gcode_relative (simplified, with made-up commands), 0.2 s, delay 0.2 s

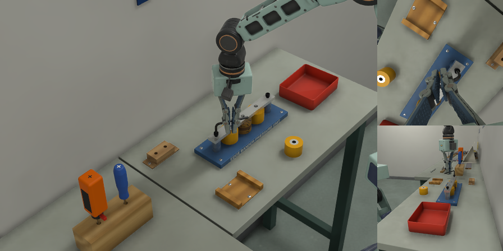R 402 368 107, 0 1 -100, 38 93 1, 4. Base. Camera -704 1002 1199, 69 -32 -65, -45 -89 -4

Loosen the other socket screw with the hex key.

G91 G1 X14.1 Y4.4 Z-0.2 A0.0 B0.0 C0.0 S7.0
